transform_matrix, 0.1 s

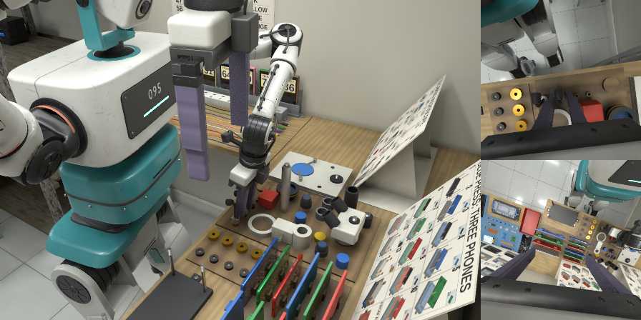R 383 -217 1256, 0 0 -100, 0 100 0, 128. L 290 127 830, -15 3 -99, 20 98 0, 28. Base. Camera 551 -603 1503, -29 78 -55, 94 33 -2
right matrix: -1.000 0.000 0.000 0.383 0.000 1.000 0.001 -0.217 0.000 0.001 -1.000 1.256; gripper: 0.128
left matrix: -0.968 0.201 -0.149 0.290 0.198 0.980 0.033 0.127 0.153 0.002 -0.988 0.830; gripper: 0.028
base: 0.000 0.000 0.000

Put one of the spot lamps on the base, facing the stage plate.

left matrix: -0.968 0.200 -0.148 0.290 0.198 0.980 0.032 0.127 0.152 0.002 -0.988 0.830; gripper: 0.009
